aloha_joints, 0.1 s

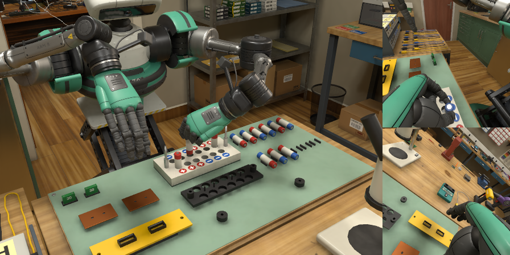R joints 120 50 -85 100 78 -83 49, 573 -177 1091, 0 0 -100, 100 2 0, 96, tips 15 -12 123, 21 106 124, 4 106 125, -13 107 122, -28 104 102. L joints 101 27 -86 71 138 -88 -30, 465 18 985, -61 0 -79, -2 100 2, 5, tips 15 -33 124, 16 -61 125, 7 -45 63, -10 -42 56, -22 -42 51. Torso joints 196. Base. Camera 1207 -392 1475, -76 43 -49, 50 87 -3
[1.760, 0.471, -1.506, 1.238, 2.415, -1.539, -0.531, 0.05, 0.015, -0.033, 0.124, 0.016, -0.061, 0.125, 0.007, -0.045, 0.063, -0.010, -0.042, 0.056, -0.022, -0.042, 0.051, 2.090, 0.874, -1.476, 1.752, 1.355, -1.455, 0.863, 1.00, 0.015, -0.012, 0.123, 0.021, 0.106, 0.124, 0.004, 0.106, 0.125, -0.013, 0.107, 0.122, -0.028, 0.104, 0.102, 0.196, 0.000, 0.000, 0.000]

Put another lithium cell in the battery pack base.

[1.750, 0.475, -1.507, 1.244, 2.409, -1.532, -0.536, 0.00, 0.017, -0.045, 0.120, 0.018, -0.049, 0.121, 0.007, -0.045, 0.062, -0.011, -0.043, 0.056, -0.021, -0.042, 0.051, 2.090, 0.874, -1.476, 1.752, 1.355, -1.455, 0.863, 1.00, 0.015, -0.012, 0.123, 0.021, 0.106, 0.124, 0.004, 0.106, 0.125, -0.013, 0.107, 0.122, -0.028, 0.104, 0.102, 0.196, 0.000, 0.000, 0.000]
